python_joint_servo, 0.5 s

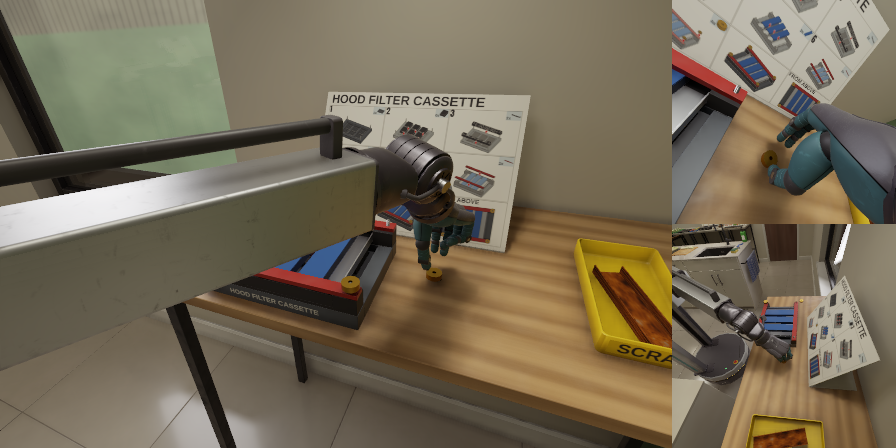R joints 45 84 302 11 -48 -19, 703 -599 54, 0 -1 -100, 86 -51 1, 36, tips 15 22 122, 24 73 123, 6 73 123, -8 31 78, -18 32 70. Torso joints 710. Base. Camera 173 -515 425, 85 13 -50, 12 -99 -6
arm.servo_j([0.787, 1.474, 0.302, 0.193, -0.840, -0.333])
arm.gripper.move(0.036)
arm.move_thumb(0.015, 0.022, 0.122)
arm.move_index(0.024, 0.073, 0.123)
arm.move_middle(0.006, 0.073, 0.123)
arm.move_ring(-0.008, 0.031, 0.078)
arm.move_little(-0.018, 0.032, 0.070)
torso.move(0.710)
base.move(0.000, 0.000, 0.000)

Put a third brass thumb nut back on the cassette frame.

arm.servo_j([0.791, 1.455, 0.308, 0.213, -0.831, -0.361])
arm.move_index(0.023, 0.073, 0.123)
arm.move_middle(0.006, 0.073, 0.122)
arm.move_ring(-0.008, 0.031, 0.077)
arm.move_little(-0.018, 0.033, 0.070)
